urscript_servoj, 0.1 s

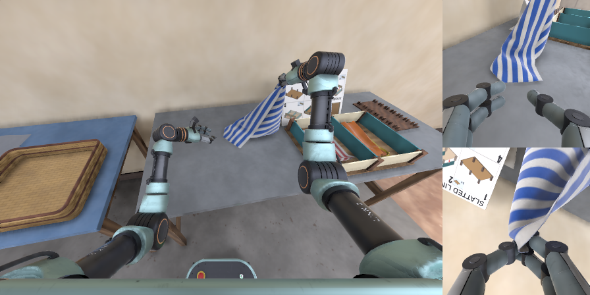R joints 55 8 83 13 -78 -126, 783 -274 341, 86 8 -50, -34 82 -46, 0, tips 0 3 141, 12 3 147, -12 -5 143. L joints 26 -4 89 41 -74 42, 663 52 117, 53 -68 -50, -79 -61 0, 29, tips 0 24 145, 12 -23 146, -12 -23 147. Torso joints 635. Base. Head 0 48. Camera 131 0 615, 67 0 -74, 0 -100 0
servoj([0.9513, 0.1392, 1.4559, 0.2199, -1.3648, -2.2035]) # right
rq_move(255) # right
set_thumb([0.000, 0.003, 0.141]) # right
set_index([0.012, 0.003, 0.147]) # right
set_middle([-0.012, -0.005, 0.143]) # right
servoj([0.4560, -0.0706, 1.5449, 0.7203, -1.2886, 0.7253]) # left
rq_move(196) # left
set_thumb([0.000, 0.024, 0.145]) # left
set_index([0.012, -0.023, 0.146]) # left
set_middle([-0.012, -0.023, 0.147]) # left
set_torso([0.635])
set_base([0.000, 0.000, 0.0000])
set_head([-0.0007, 0.8380])

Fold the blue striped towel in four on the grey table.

servoj([0.9551, 0.1255, 1.4503, 0.2056, -1.3643, -2.2031]) # right
set_thumb([0.000, 0.022, 0.127]) # right
set_index([0.012, -0.022, 0.132]) # right
set_middle([-0.012, -0.020, 0.134]) # right
servoj([0.4533, -0.0598, 1.5501, 0.7306, -1.2908, 0.7268]) # left
set_index([0.012, -0.022, 0.146]) # left
set_middle([-0.012, -0.022, 0.147]) # left
set_base([0.000, 0.000, -0.0017])
